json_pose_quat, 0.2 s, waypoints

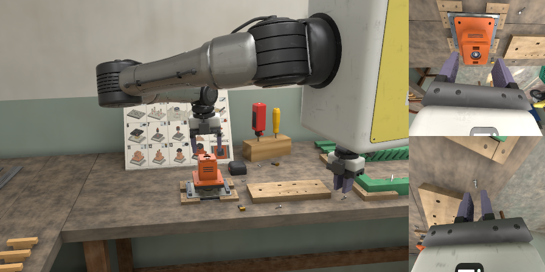R 293 -156 49, 0 0 -100, -95 -33 0, 18. L 493 216 161, -3 -5 -100, -36 -93 6, 68. Base. Camera -525 550 564, 90 -29 -32, -31 -95 -2
{"right": {"position": [0.293, -0.156, 0.049], "rotation": [0.001, -0.814, 0.581, -0.002], "gripper": 0.018}, "left": {"position": [0.493, 0.216, 0.161], "rotation": [0.029, 0.983, -0.183, -0.011], "gripper": 0.068}, "base": [0.000, 0.000, 0.000]}

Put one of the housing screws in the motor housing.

{"right": {"position": [0.290, -0.149, 0.039], "rotation": [0.001, -0.814, 0.581, 0.000]}, "left": {"position": [0.492, 0.213, 0.174], "rotation": [0.088, 0.943, -0.321, -0.021], "gripper": 0.028}}
